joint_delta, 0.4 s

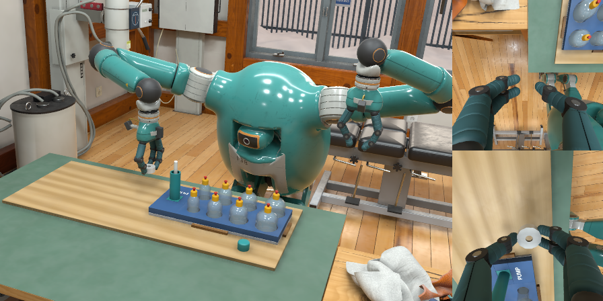R joints 124 90 -87 130 103 -82 -113, 409 -244 74, -1 -1 -100, -100 3 1, 29, tips 0 -23 144, 12 23 146, -12 24 146. L joints 146 111 -77 127 -55 110 -38, 331 338 243, 0 0 -100, 0 -100 0, 24, tips 0 21 145, 12 -20 146, -12 -20 146. Torso joints 338. Base. Camera 1638 483 690, -87 -34 -36, -39 92 6

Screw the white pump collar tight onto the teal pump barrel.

R556369556378574419422485t500523491i500480494m500481494 L500500500500500500500499t500500500i500500500m500499500 B500500500
